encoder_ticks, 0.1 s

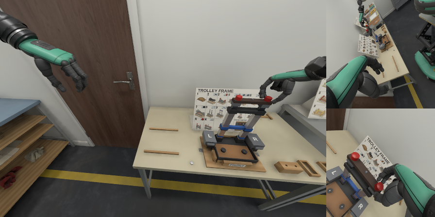R joints 122 73 -111 86 103 -61 -9, 547 -407 1120, -1 0 -100, 94 34 0, 30, tips 15 24 124, 24 70 125, 6 70 125, -10 40 66, -22 39 59. L joints 71 69 -31 93 117 -106 -47, 408 335 1211, 0 0 -100, -17 99 0, 38, tips 15 -20 125, 24 -73 125, 7 -74 126, -10 -40 66, -21 -39 60. Torso joints 307. Base. Head 5 35. Camera 116 8 1375, 78 7 -62, 9 -100 -1
3437,2883,788,3025,3223,1357,1942,30,15,24,124,24,70,125,6,70,125,-10,40,66,-22,39,59,2861,2838,1693,3107,3376,843,1511,38,15,-20,125,24,-73,125,7,-74,126,-10,-40,66,-21,-39,60,307,0,0,2048,2106,2441

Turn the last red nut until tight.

3375,2806,825,2844,3459,1243,1503,28,15,25,124,24,67,125,6,67,125,-10,40,66,-22,39,59,2862,2837,1693,3105,3375,841,1511,38,15,-20,125,24,-73,125,7,-74,126,-10,-40,65,-21,-39,60,306,0,0,2048,2106,2441
